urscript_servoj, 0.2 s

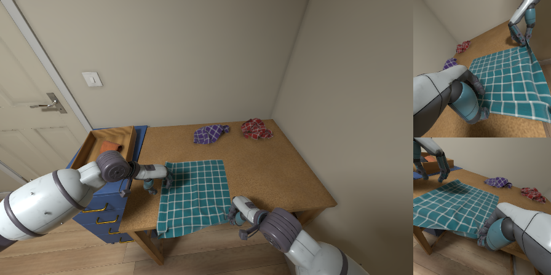R joints -1 37 -18 138 16 -66 44, 412 -138 830, -1 29 -96, 100 3 0, 0, tips 20 51 153, 30 63 155, 6 60 154. L joints 49 56 -52 118 65 -56 -10, 559 159 877, 0 1 -100, -51 86 1, 36, tips 21 -30 153, 30 -86 154, 6 -86 154. Torso joints 525. Base. Head -6 41. Camera 165 -8 1507, 75 -8 -66, -10 -99 0
servoj([-0.0259, 0.6420, -0.3172, 2.4109, 0.2780, -1.1574, 0.7707]) # right
rq_move(255) # right
set_thumb([0.020, 0.051, 0.153]) # right
set_index([0.030, 0.063, 0.155]) # right
set_middle([0.006, 0.060, 0.154]) # right
servoj([0.8561, 0.9722, -0.9001, 2.0563, 1.1269, -0.9771, -0.1712]) # left
rq_move(177) # left
set_thumb([0.021, -0.030, 0.153]) # left
set_index([0.030, -0.086, 0.154]) # left
set_middle([0.006, -0.086, 0.154]) # left
set_torso([0.525])
set_base([0.000, 0.000, 0.0000])
set_head([-0.1009, 0.7203])

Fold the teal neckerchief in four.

servoj([-0.0261, 0.6424, -0.3166, 2.4107, 0.2796, -1.1570, 0.7710]) # right
set_thumb([0.024, 0.078, 0.142]) # right
set_index([0.029, 0.043, 0.147]) # right
set_middle([0.007, 0.054, 0.150]) # right
servoj([0.9053, 0.9274, -0.9260, 1.9760, 1.2392, -1.0006, -0.3629]) # left
set_thumb([0.021, -0.029, 0.153]) # left
set_base([0.000, 0.000, 0.0002])
